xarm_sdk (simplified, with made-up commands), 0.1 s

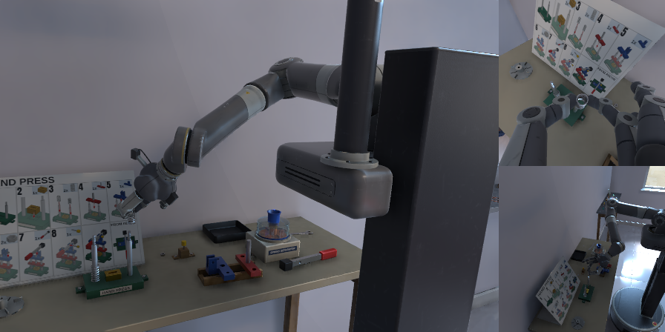R 489 404 215, 61 37 -70, 60 -79 10, 14, tips 0 -20 174, 30 95 177, 0 18 177, -30 106 172. Base. Camera -539 572 558, 88 -44 -20, -43 -90 5
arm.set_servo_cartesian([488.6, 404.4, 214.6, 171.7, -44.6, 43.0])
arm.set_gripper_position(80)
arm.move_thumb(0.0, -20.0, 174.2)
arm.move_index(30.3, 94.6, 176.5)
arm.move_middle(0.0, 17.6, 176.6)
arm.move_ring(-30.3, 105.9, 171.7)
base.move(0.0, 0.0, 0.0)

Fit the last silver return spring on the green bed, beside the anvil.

arm.set_servo_cartesian([492.4, 406.1, 209.8, 172.0, -44.8, 42.8])
arm.set_gripper_position(0)
arm.move_thumb(0.0, 6.1, 161.3)
arm.move_index(30.3, 94.6, 176.6)
arm.move_middle(0.0, -21.9, 153.9)
arm.move_ring(-30.3, 108.2, 170.3)
